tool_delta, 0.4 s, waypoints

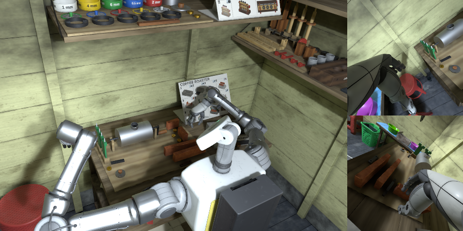R 215 1085 1452, -3 100 -2, -91 -3 -42, 39, tips 14 23 134, 25 78 135, 6 77 135, -11 44 71. L -381 881 917, 0 100 0, 48 0 -88, 104, tips 9 10 133, 25 -112 135, 7 -113 135, -11 -113 131. Base. Camera 1202, 4 58 82, 100 -7 0

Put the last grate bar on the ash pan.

R476574516503500493497t500501500i500498500m500498500r500500501 L499500500500500500500 B500500500
